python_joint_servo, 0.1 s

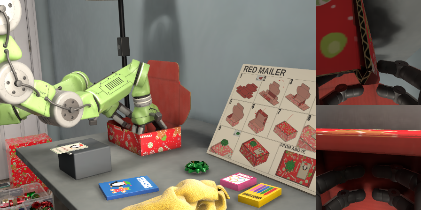R joints -19 8 39 61 39 -119 -125, 570 -34 763, 18 4 -98, -98 -7 -18, 8, tips 18 -12 131, 18 12 130, -18 12 131, -18 -12 130. L joints -15 -24 39 95 7 -70 -67, 577 117 821, 79 -1 -62, 13 98 15, 18, tips 19 17 130, 18 -17 130, -18 -14 130, -18 19 129. Torso joints 626. Base. Camera -95 -1250 1169, 49 85 -19, 86 -50 -5
right.servo_j([-0.328, 0.135, 0.672, 1.059, 0.687, -2.075, -2.185])
right.gripper.move(0.008)
right.move_thumb(0.018, -0.012, 0.131)
right.move_index(0.018, 0.012, 0.130)
right.move_middle(-0.018, 0.012, 0.131)
right.move_ring(-0.018, -0.012, 0.130)
left.servo_j([-0.254, -0.415, 0.680, 1.657, 0.120, -1.227, -1.166])
left.gripper.move(0.018)
left.move_thumb(0.019, 0.017, 0.130)
left.move_index(0.018, -0.017, 0.130)
left.move_middle(-0.018, -0.014, 0.130)
left.move_ring(-0.018, 0.019, 0.129)
torso.move(0.626)
base.move(0.000, 0.000, 0.000)

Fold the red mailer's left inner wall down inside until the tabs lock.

right.servo_j([-0.325, 0.126, 0.650, 1.062, 0.676, -2.036, -2.202])
right.gripper.move(0.031)
right.move_index(0.018, 0.035, 0.141)
right.move_ring(-0.018, -0.011, 0.130)
left.servo_j([-0.246, -0.425, 0.663, 1.671, 0.106, -1.163, -1.223])
left.gripper.move(0.019)
left.move_thumb(0.019, 0.018, 0.131)
left.move_middle(-0.018, -0.010, 0.130)
left.move_ring(-0.018, 0.022, 0.130)
torso.move(0.625)
